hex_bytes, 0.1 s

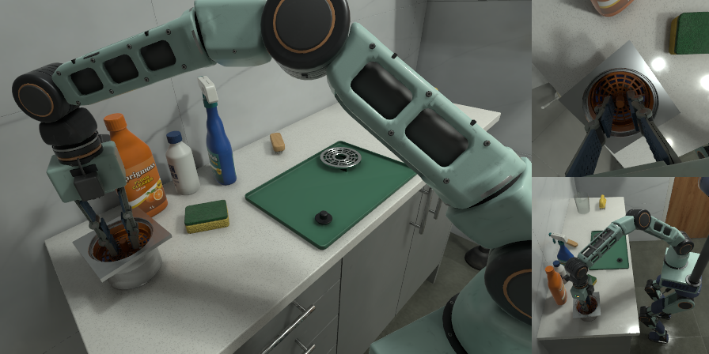R -304 395 427, 1 100 0, 92 0 39, 25. Base. Camera 474, -5 55 84, 100 9 0

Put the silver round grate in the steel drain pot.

7FF81D767800800800867800800800
